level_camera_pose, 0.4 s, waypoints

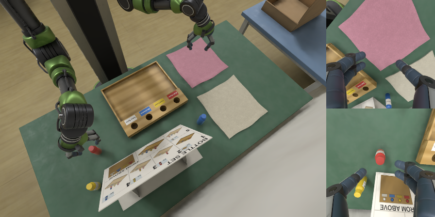R -298 697 126, 0 100 0, 72 0 69, 56, tips 0 -37 145, 12 36 146, -12 36 146. L 185 675 624, 0 100 0, 98 0 -19, 60, tips 0 39 146, 12 -38 146, -12 -38 146. Base. Camera 844, 1 92 39, 100 -1 0
R425674282500600500572500569056t500500500i500500500m500500500 L546669406500600500598500481060t500500500i500500500m500500500 B500500500

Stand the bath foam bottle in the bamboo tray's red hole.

R424691282500600500572500569041t500508500i500492500m500492500 L546669407500600500598500481060t500500499i500499500m500499500
